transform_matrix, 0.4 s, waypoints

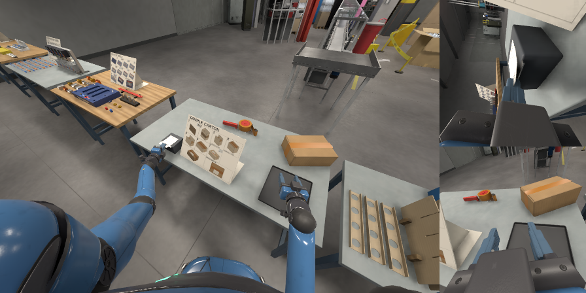R 502 -252 225, 94 -8 -34, -9 -100 0, 56. L 740 483 87, 98 3 -22, -22 10 -97, 0. Base. Head 8 47. Camera 110 11 815, 68 9 -73, 13 -99 0
right matrix: 0.341 -0.090 0.936 0.502 -0.032 -0.996 -0.084 -0.252 0.939 -0.001 -0.343 0.225; gripper: 0.056
left matrix: 0.009 -0.220 0.976 0.740 -0.995 0.099 0.032 0.483 -0.104 -0.970 -0.218 0.087; gripper: 0.000
base: 0.000 0.000 0.000
head: 0.135 0.819

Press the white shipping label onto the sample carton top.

right matrix: 0.341 -0.090 0.936 0.501 -0.032 -0.996 -0.084 -0.253 0.940 -0.001 -0.342 0.226
left matrix: 0.010 -0.221 0.975 0.723 -0.995 0.099 0.033 0.490 -0.104 -0.970 -0.219 0.157
head: 0.133 0.818
